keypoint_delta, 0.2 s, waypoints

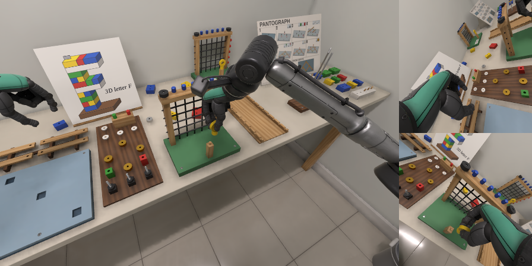R 43 326 339, 7 99 -12, -50 14 86, 1, tips 14 38 124, 23 55 125, 6 54 126, -10 43 56, -22 42 51. L -398 275 329, 6 99 13, -43 14 -89, 23, tips 16 -20 124, 15 -73 126, 6 -43 74, -10 -40 66, -21 -39 60. Base. Head 0 35. Camera 1237, 0 72 69, 100 0 0

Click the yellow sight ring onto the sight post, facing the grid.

R490514494497501503502500495t502525488i498488494m499486493r500500500l500500500 L500500500502499504498500496t500500500i500500500m500500500r500500500l500500500 B500500500
